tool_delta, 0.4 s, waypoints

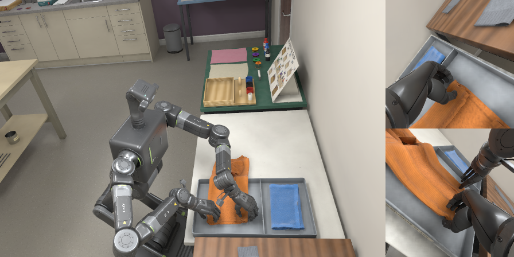R -87 1274 959, 5 100 1, 99 -5 9, 32, tips 15 23 124, 21 70 125, 4 70 125, -12 69 121, -28 72 109. L 80 1275 940, -3 100 2, -91 -4 42, 32, tips 15 -23 124, 21 -70 125, 4 -70 125, -13 -69 121, -27 -71 109. Base. Camera 1305, -8 61 79, 99 13 0

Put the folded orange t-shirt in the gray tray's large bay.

R525503431502500492498t500501500i500499500m500500500r500501500l500500500 L475502430499500509499t500499500i500501500m500500500r500499500l500500500 B500500500
